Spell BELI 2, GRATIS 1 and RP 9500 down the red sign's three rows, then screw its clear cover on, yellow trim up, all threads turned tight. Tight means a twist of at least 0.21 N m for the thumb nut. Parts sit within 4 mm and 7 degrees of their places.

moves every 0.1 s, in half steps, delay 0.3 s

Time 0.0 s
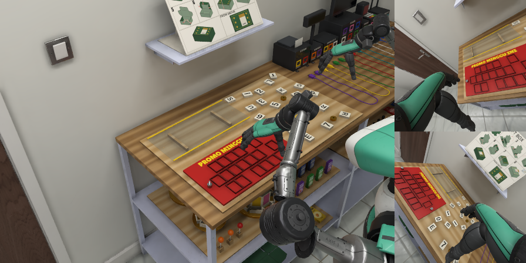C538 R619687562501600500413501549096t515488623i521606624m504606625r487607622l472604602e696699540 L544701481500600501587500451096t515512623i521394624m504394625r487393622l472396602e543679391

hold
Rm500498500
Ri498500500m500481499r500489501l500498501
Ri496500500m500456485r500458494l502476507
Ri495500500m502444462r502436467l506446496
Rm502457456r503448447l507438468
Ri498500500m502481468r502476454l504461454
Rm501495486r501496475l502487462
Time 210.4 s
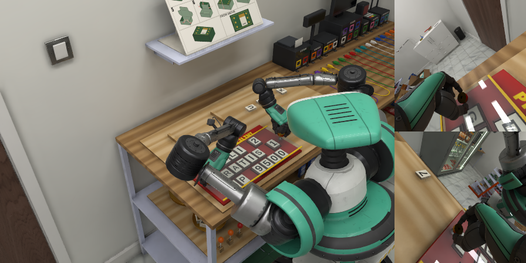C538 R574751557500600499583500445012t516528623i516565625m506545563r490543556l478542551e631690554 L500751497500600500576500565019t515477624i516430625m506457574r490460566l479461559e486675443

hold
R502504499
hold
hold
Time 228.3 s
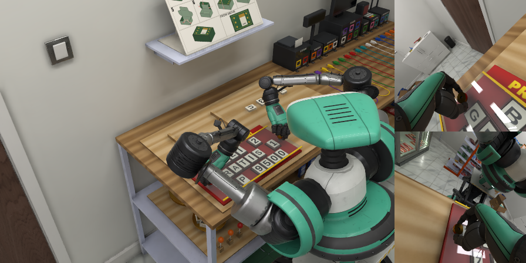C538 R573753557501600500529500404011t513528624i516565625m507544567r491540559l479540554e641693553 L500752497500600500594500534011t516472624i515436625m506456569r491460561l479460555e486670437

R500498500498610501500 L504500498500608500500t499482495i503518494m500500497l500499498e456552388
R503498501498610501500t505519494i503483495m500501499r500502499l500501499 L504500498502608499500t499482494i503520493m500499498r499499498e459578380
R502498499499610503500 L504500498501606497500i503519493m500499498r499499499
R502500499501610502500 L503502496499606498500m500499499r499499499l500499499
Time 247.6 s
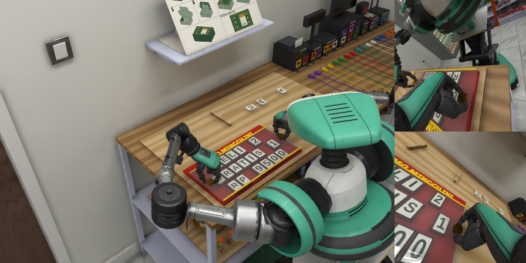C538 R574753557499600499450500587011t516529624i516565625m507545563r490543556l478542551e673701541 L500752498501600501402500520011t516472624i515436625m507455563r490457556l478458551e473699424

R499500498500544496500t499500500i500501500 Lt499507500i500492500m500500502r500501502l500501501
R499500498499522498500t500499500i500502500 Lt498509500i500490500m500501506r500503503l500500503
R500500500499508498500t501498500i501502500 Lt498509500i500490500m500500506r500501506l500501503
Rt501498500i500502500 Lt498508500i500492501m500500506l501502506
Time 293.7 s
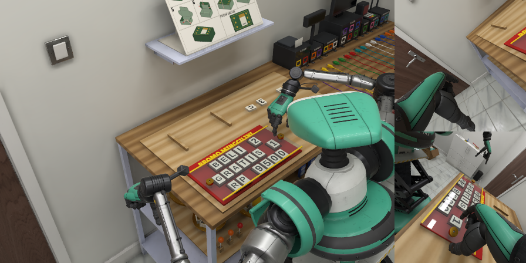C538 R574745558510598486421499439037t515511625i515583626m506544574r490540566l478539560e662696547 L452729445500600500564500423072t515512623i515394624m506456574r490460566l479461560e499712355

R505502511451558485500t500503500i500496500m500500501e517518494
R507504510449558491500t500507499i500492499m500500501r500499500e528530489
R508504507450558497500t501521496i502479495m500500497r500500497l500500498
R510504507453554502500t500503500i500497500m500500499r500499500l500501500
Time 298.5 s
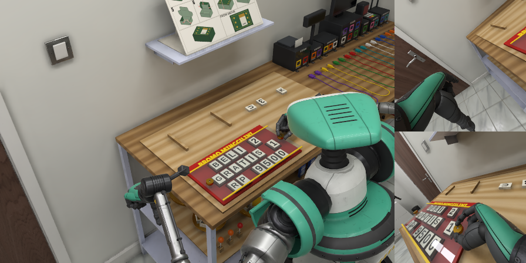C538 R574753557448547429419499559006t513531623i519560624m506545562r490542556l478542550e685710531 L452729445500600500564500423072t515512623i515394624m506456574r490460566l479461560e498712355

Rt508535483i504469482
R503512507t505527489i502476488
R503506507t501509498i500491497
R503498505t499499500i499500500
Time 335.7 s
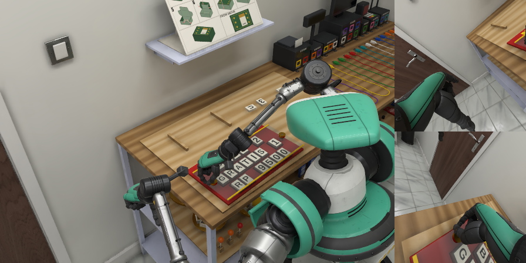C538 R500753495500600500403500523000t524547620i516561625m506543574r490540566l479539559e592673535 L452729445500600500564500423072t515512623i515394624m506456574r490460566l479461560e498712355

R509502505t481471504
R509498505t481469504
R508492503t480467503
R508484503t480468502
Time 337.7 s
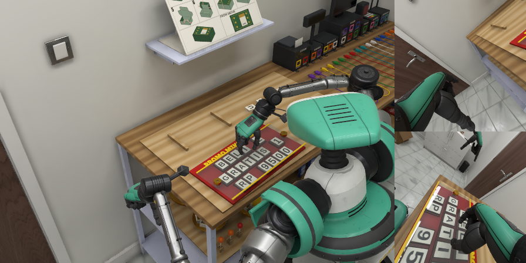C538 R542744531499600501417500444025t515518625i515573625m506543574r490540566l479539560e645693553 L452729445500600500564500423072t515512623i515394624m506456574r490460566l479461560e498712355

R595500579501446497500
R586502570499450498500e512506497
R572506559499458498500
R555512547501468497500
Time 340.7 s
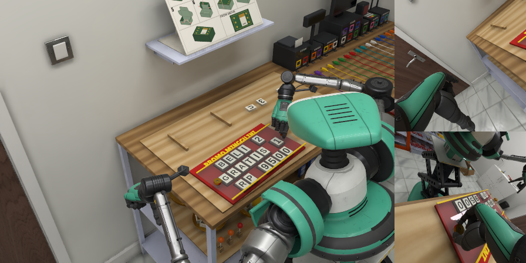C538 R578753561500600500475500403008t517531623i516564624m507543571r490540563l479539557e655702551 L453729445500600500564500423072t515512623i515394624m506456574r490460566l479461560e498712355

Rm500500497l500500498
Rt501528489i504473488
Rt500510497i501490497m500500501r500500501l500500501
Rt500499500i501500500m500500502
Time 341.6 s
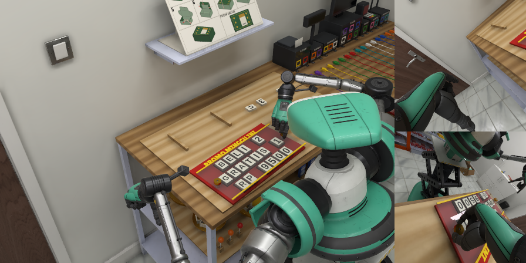C538 R578753561500600500475500403011t518529624i517567625m507543568r490540560l479539555e655702551 L452729445500600500564500423072t515512623i515394624m506456574r490460566l479461560e498712355

Rt499499499
hold
hold
R498500501
hold
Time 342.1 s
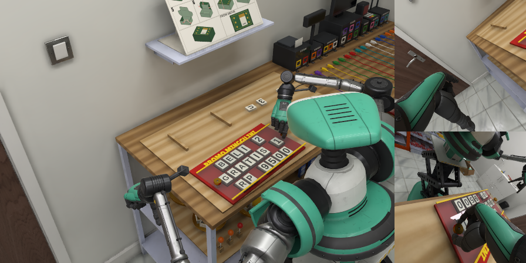C538 R577753561500600500475500403015t517526623i517569625m507543568r490540560l479539555e655702551 L452729445500600500564500423072t515512623i515394624m506456574r490460566l479461560e498712355

hold
Ri500499500
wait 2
R499498498
hold
Rt498495502i498502501m500500506r500501506l500500505
R500500500t499503500i499496499r500501505l500500504
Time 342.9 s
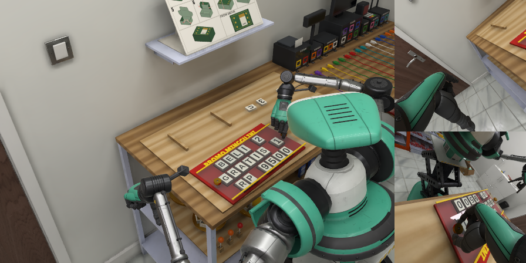C538 R577753561500600500475500403015t517526623i517568625m507543568r490540560l479539555e655702551 L452729445500600500564500423072t515512623i515394624m506456574r490460566l479461560e498712355

Rt500517496i501482495m500500502r499501502l500500502
Rt503534487i505467486m500500497r500500497l501501498
Rt504538483i506463482
Rm500500497r500500497l501501498
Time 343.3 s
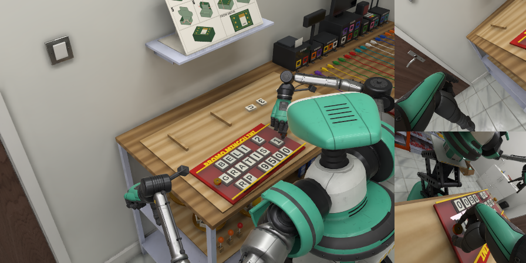C538 R577753561500600500475500403012t516527623i515566625m507543573r490541565l479539558e654702551 L452729445500600500564500423072t515512623i515394624m506456574r490460566l479461560e498712355

Rt506536483i507463481m500500497r500500497l500500498
Ri506464481m500500497l500500498
Rm500500497r500500497l500500498
Rt508535483m500500497l500501498
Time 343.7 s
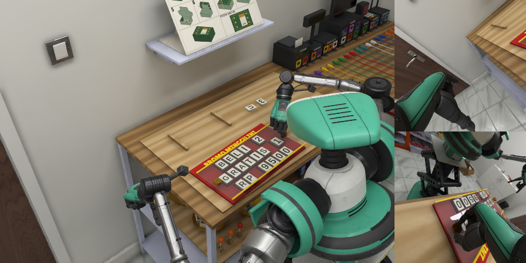C538 R576753561499600500475500403007t513531623i516564624m507543568r490540561l479540555e654702551 L452729445500600500564500423072t515512623i515394624m506456574r490460566l479461560e498712355

Rt506527489i505472488
Rt502510497i502490497m500500501r500500501l500500501
Rt500499500i500501500
Rt500499500
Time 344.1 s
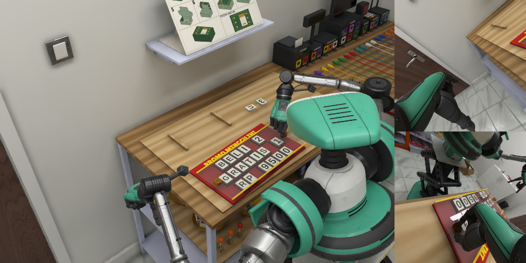C538 R576753561499600500474500403008t513531623i516564624m507543565r490540558l479541553e654702551 L452729446500600500564500423072t515512623i515394624m506456574r490460566l479461560e498712355

Rt500499500i500501500
Rt501498500i500501500
Rt501494500i500504500m500500502r500500501l500499501
Rt502492501i500507500m500500504r500500503l500500502
Rt502493501i500507500m499500506r500500504l500500503
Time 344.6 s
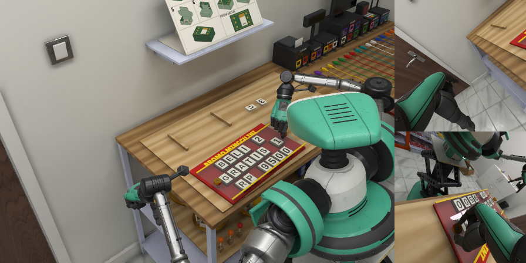C538 R577753561500600500475500403012t512528623i515567625m507543566r490540560l478540554e654702551 L452729446500600500564500423072t515512623i515394624m506456574r490460566l479461560e498712355

Rt502497501i500503501r500500504
Ri500499501m500500504
R500500500500508500500r500500502l500500501
R500500500500518500500l500500501
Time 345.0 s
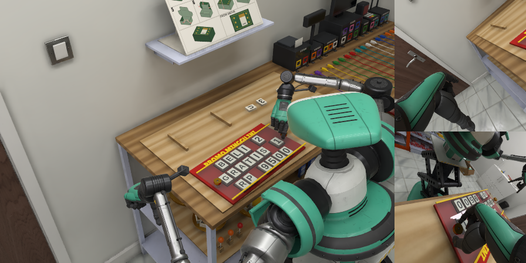C538 R577753561500600500475500403023t514521624i515574625m506543571r491540563l478540557e655702551 L452729446500600500564500423072t515512623i515394624m506456574r490460566l479461560e498712355

R502500499500532500500l501499502
R503500501500544500500
R503500501500540500500
R502500499500530500500
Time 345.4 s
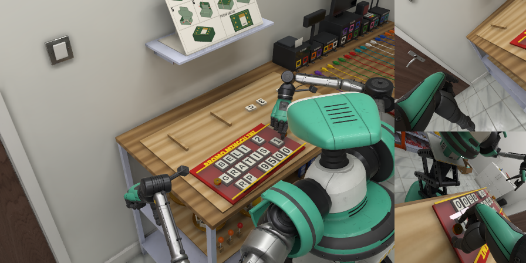C538 R577753561500600500466500406022t515521624i515572626m507543574r491540565l478540558e658702550 L452729445500600500564500423072t515512623i515394624m506456574r490460566l479461560e498712355

R500500500500516500500
R500500500500506500500i499501499
Rr499500501
R500500500
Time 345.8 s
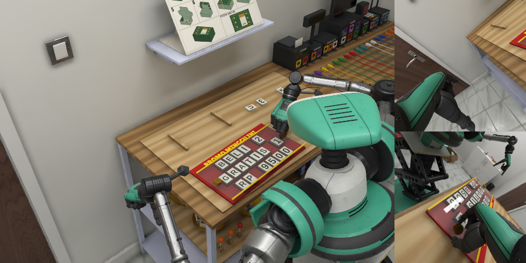C538 R577753561500600500443500418022t515521624i515572626m507543574r491540565l479539559e663703547 L452729445500600500564500423072t515512623i515394624m506456574r490460566l479461560e498712355

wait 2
Rt500505500i500496500
Rt500510500i501490501
Rt500511500i501490501
Rt500501500i501497500
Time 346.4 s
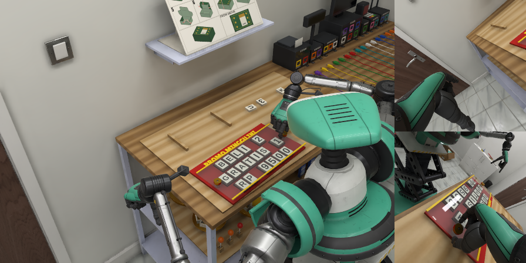C538 R577753561500600500442500419022t515521624i514573625m507543574r490540566l479539560e663703547 L452729445500600500564500423072t515512623i515394624m506456574r490460566l479461560e498712355

Rt501511497i502489496m500500499r500500499l500500499
Rt503527490i504474489m500500497r500500497l500500497
Rt505540481i507462481
Ri507463481m500500497r500500497
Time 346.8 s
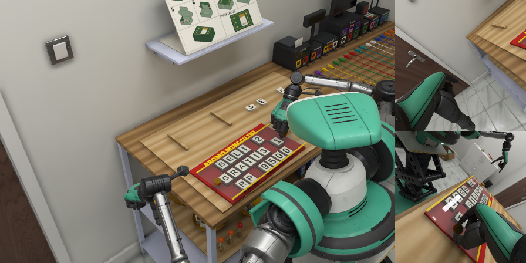C538 R577753561500600500442500419012t515528624i515567626m507543574r490540566l479539560e663703547 L452729445500600500564500423072t515512623i515394624m506456574r490460566l479461560e498712355

Rt505539480i508462480m500500497r500500497l501501497
Rm500500497
Rm500500497r500500497
Rt505538481m500500497r500501497l500500498
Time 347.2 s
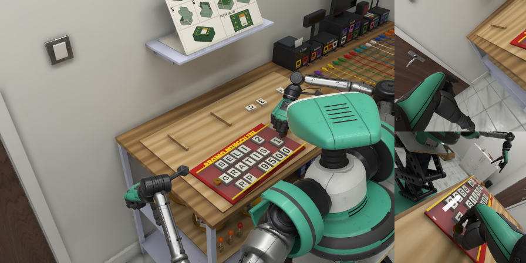C538 R577753561500600500442500419008t515531624i516565625m507543571r490540563l479539557e663703547 L452729446500600500564500423072t515512623i515394624m506456574r490460566l479461560e498712355

Ri508463481m500500497l500500498
R500498500500508500500t504536482i507464482m500500497r500501497l500501498
R500498500500520500500
R502498499500530500500t505535483i507465483m500501498r500501498l500501498
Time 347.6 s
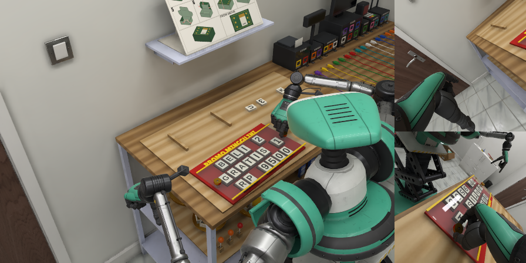C538 R577753561500600500442500419008t515531624i515565625m507543567r490540559l479540554e663703547 L452729446500600500564500423072t515512623i515394624m506456574r490460566l479461560e498712355

R502498499500538500500t505535484i506466484r500501499
R502498499500532500500t507535484m500501498l500501499
R500498500500518500500r500502499
Rt511534484
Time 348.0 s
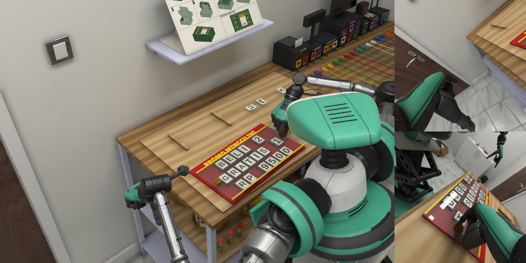C538 R577753561500600500429500429008t512531623i516565625m507544564r490541557l478541551e668704545 L452729445500600500564500423072t515512623i515394624m506456574r490460566l479461560e498712355

hold
Rt512534485i505468485
hold
hold
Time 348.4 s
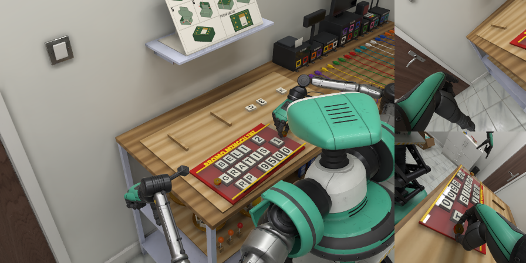C538 R577753561501600500422500438008t510531623i516565625m507545563r490543556l478542551e670704544 L452729446500600500564500423072t515512623i515394624m506456574r490460566l479461560e498712355

hold
Rt513533485i505468486
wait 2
R503498501500510500500t513533485i505469486
R503498501500518500500t514532486i505470487
R502498499500516500500i505471487
R500498500i504471488
Rt515531486i505472488
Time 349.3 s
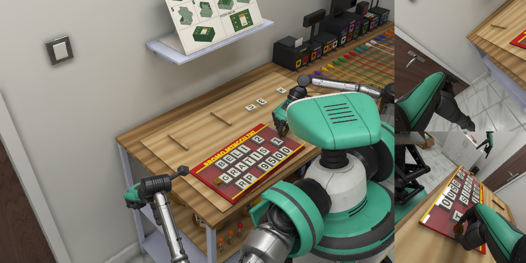C538 R577753561500600500419500441009t511531623i516565625m507545563r490543556l478542551e671705543 L452729446500600500564500423072t515512623i515394624m506456574r490460566l479461560e498712355

hold
hold
Rt515532485i505471487
R502498499500504500500
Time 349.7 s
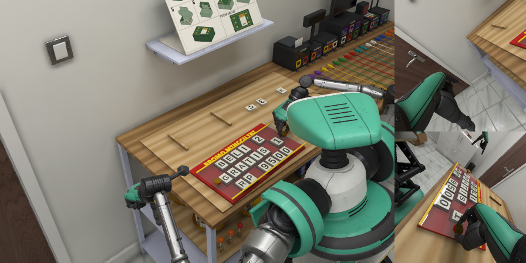C538 R577753561500600500417500444009t511531624i516565625m507545562r490543556l478542551e671705543 L452729446500600500564500423072t515512623i515394624m506456574r490460566l479461560e498712355

R501498502500512500500
R501498502500518500500i505472488
R500498500501514502500
R500498500501508502500
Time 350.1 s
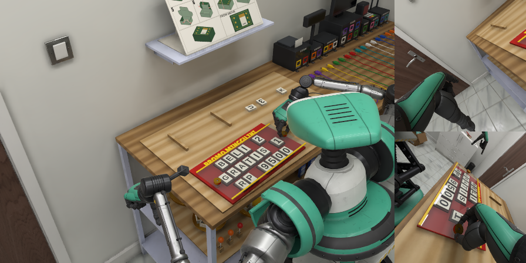C538 R578753561501600500415500447009t512530624i515565625m507545562r490543556l478542551e672705542 L452729446500600500564500423072t515512623i515394624m506456574r490460566l479461560e498712355

Rt515534484i503469485
R501498497t514537482i503465483
Rt514538481i504464482
Ri506466484
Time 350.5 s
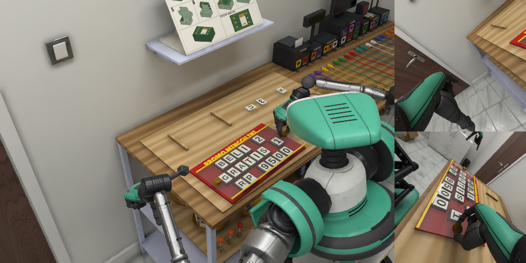C538 R577753561500600500412500452009t514531624i519565625m507545562r490543556l478542551e673705541 L452729446500600500564500423072t515512623i515394624m506456574r490460566l479461560e498712355

R501498502500504500500t515536482i506469485
R501498502500514500500t515535483i505470487
R500498500500524500500t515534484i506471488
R500498500500526500500
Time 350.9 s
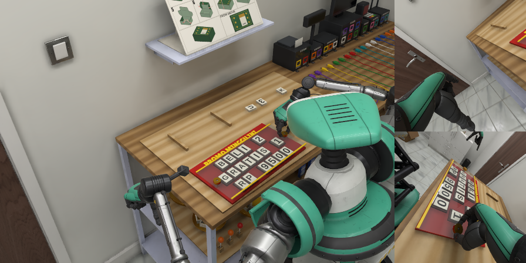C538 R578753561500600500412500452009t514530624i515565625m507545562r490543556l478542551e673705541 L452729445500600500564500423072t515512623i515394624m506456574r490460566l479461560e498712355

R500498500500522500500
R501500493499506498500t511531486i505473489
R501498488499492498500t508529487i505476490
R499498489500488500500t506528488
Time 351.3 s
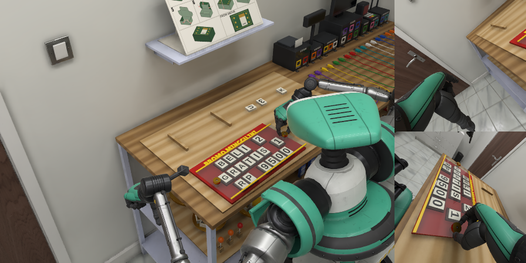C538 R578753562500600500406500466007t520532624i515563625m507544562r490543556l478542551e676705539 L452729446500600500564500423072t515512623i515394624m506456574r490460566l479461560e498712355

R500498491500492500500t504527488i502474489
R503500488499494498500t502533484i498466482
Rt502537481i499464479
Rt503538481i504468483
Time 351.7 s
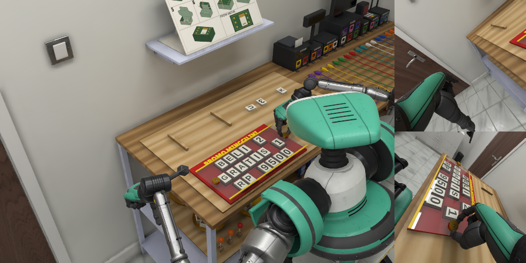C538 R577753563499600501407500462006t525532623i525562625m507544562r490543556l478542551e675705540 L452729446500600500564500423072t515512623i515394624m506456574r490460566l479461560e498712355

Rt496529486i503484491
R495496489t495524490i501492497
Rt495520493i501495499
Rt494517494i500496499
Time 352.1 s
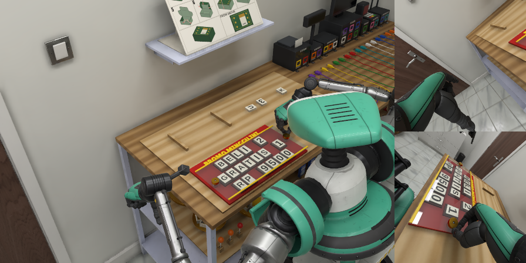C538 R578753562500600501408500461000t524538622i518545618m507544562r490543556l478542551e675705540 L453729446500600500564500423072t515512623i515394624m506456574r490460566l479461560e498712355

Rt494514496i499499501
Rt494511496i499501501
R499502498t494504499i499506503
R501500506t494502499i498508503
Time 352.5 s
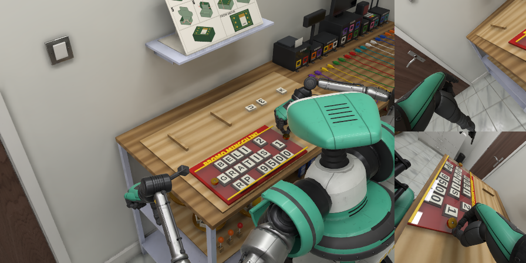C538 R578753562500600501408500461000t522538623i518546620m507544562r490543556l478542551e675705540 L452729446500600500564500423072t515512623i515394624m506456574r490460566l479461560e498712355

R502498514t495500499i499507502m499500501r500500501l500499501
Rt497493501i499510502m499501503r499500503
Rt499483502i499517502m499499509r500496505l500499504
Rt499480501i499520501m500499506r500497508l501498507
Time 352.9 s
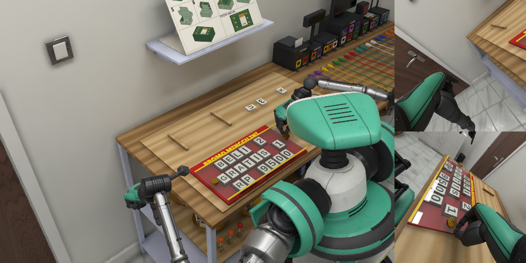C538 R578753563500600500408500460000t517539623i517554624m507545563r490543556l478542551e675705540 L452729445500600500564500423072t515512623i515394624m506456574r490460566l479461560e498712355

Rm500499504l501498507
Ri499507500m500500502r500500504
Rt500497500m500500505r500500502
Rm500500504
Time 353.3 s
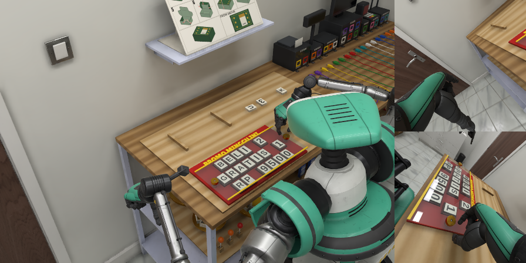C538 R578753564500600500408500460023t515521624i516574625m506544570r490540564l478539558e674705540 L452729445500600500564500423072t515512623i515394624m506456574r490460566l479461560e498712355

hold
hold
hold
R497498495500492500500
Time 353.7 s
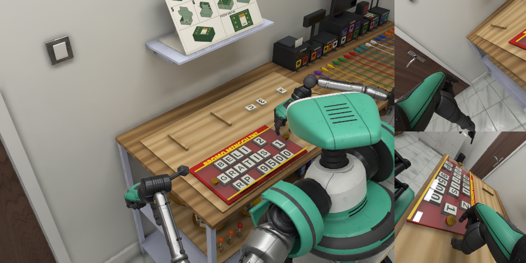C538 R578753564500600500408500460027t515518624i515576626m506544574r490540566l479539559e675705540 L452729445500600500564500423072t515512623i515394624m506456574r490460566l479461560e498712355

R494498487500484500500
R495500480500478500500
R500500476500476500500
R505500478500476500500
R507502481500478500500t500503500i500497500
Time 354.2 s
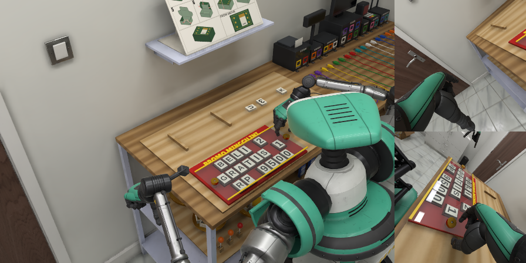C538 R577753561500600500413500451027t515518624i515576626m506544574r490540566l479539559e673705542 L452729446500600500564500423072t515512623i515394624m506456574r490460566l479461560e498712355

R507502486500484500500t500504500i500495500
R505502491500490500500t501512498i502487498m500500498r500501498l500500498
R505500496500494500500t500502500i500497500m500500501r500501500l501500500
Rt500498500i500502500m500500501r500500501l500500501
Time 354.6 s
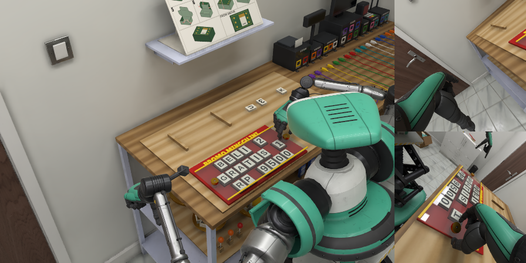C538 R578753557500600501421500439025t515519624i515575626m506544574r490540566l479539559e672705542 L452729445500600500564500423072t515512623i515394624m506456574r490460566l479461560e498712355

Ri499506501
R500500500
hold
hold
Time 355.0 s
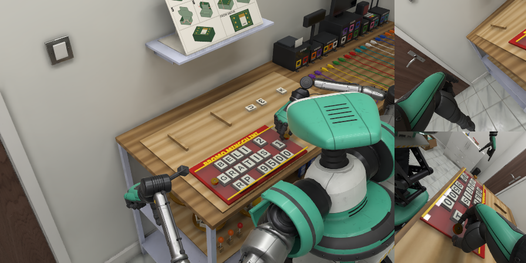C538 R579753557500600501423500436021t515522624i515572625m506543574r490540566l479539560e672705542 L452729445500600500564500423072t515512623i515394624m506456574r490460566l479461560e498712355

hold
Rt500502501i500496500
Rt500508501i500490500
Rt500511501i500487500
Rt500512500i500493500
Rt500506499i500498499
Rt501508497i502488496m500500499r500500499l501500499
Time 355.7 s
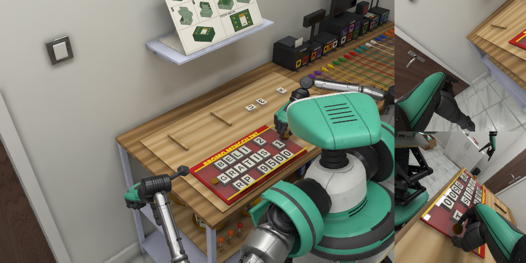C538 R579753557500600501423500436016t515525625i515568626m506543574r490540566l478539560e672705542 L452729445500600500564500423072t515512623i515394624m506456574r490460566l479461560e498712355

Rt502522492i504473490m500500497r500500497l501500497
Rt504533486i507462483
Rt505540480i509457477m500500497r500500497
Rm500500497r500500497l501500497
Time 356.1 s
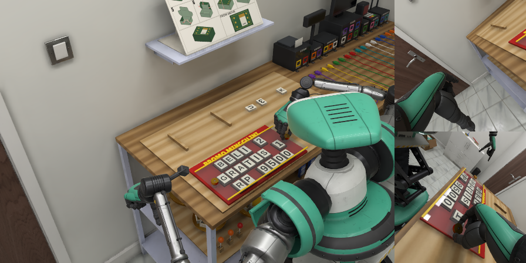C538 R579753557500600500423500436010t515530624i515565626m506544574r490540565l479539559e672705542 L452729445500600500564500423072t515512623i515394624m506456574r490460566l479461560e498712355

Ri509459478m500500497r500500497
Rt504537482i508460479m500500497r500500497
Rt504535483i508461480m500500497r500500497l500500498
R500500500500502500500t503532486i507464483m500500497l500500498
